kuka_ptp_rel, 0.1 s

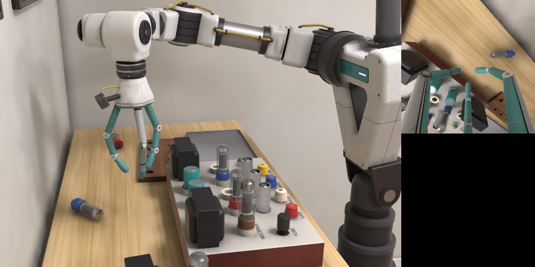R joints 108 22 -93 78 -79 94 -41, 584 -5 148, -1 0 -100, 12 -99 0, 41, tips 0 -27 200, 23 14 199, -23 13 199. Torso joints 270. Base. Camera 679 944 570, -23 -91 -34, -97 24 -1

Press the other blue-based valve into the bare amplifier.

PTP_REL {A1 -1.37, A2 -0.31, A3 -0.26, A4 -3.89, A5 -1.02, A6 -0.72, A7 -9.60}
GRIP(41.5)
